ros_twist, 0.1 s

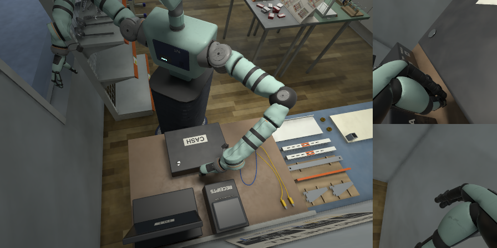R 412 -391 283, 0 0 -100, 100 0 0, 81, tips 13 -10 103, 18 89 104, 3 90 105. L 470 362 72, 1 0 -100, -62 79 0, 0, tips 12 -35 104, 18 -42 105, 3 -41 104. Base. Camera 714 367 926, -45 -20 -87, -44 90 2

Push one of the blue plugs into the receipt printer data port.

right_twist: {linear: {x: 0.000, y: 0.000, z: 0.000}, angular: {x: 0.00, y: 0.00, z: 0.00}}
right_gripper: {position: 0.081}
right_thumb: {thumb_x: 0.000, thumb_y: 0.000, thumb_z: 0.000}
right_index: {index_x: 0.000, index_y: 0.000, index_z: 0.000}
right_middle: {middle_x: 0.000, middle_y: 0.000, middle_z: 0.000}
left_twist: {linear: {x: -0.044, y: -0.037, z: 0.000}, angular: {x: 0.00, y: 0.00, z: 0.00}}
left_gripper: {position: 0.000}
left_thumb: {thumb_x: 0.000, thumb_y: 0.000, thumb_z: 0.000}
left_index: {index_x: 0.000, index_y: 0.000, index_z: 0.000}
left_middle: {middle_x: 0.000, middle_y: 0.000, middle_z: 0.000}
cmd_vel: {linear: {x: 0.000, y: 0.000}, angular: {z: 0.00}}
